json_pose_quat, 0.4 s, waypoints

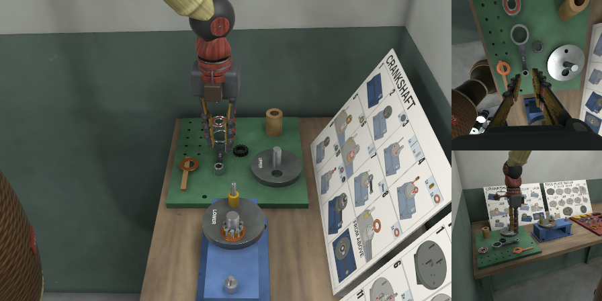R 624 56 113, 1 2 -100, 90 -43 0, 27. Camera 418 -713 743, 21 74 -64, 95 -31 -4
{"arm": {"position": [0.624, 0.056, 0.113], "rotation": [0.005, -0.845, -0.535, -0.006], "gripper": 0.027}}

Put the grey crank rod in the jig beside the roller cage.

{"arm": {"position": [0.634, 0.102, 0.072], "rotation": [0.002, -0.820, -0.573, -0.002]}}
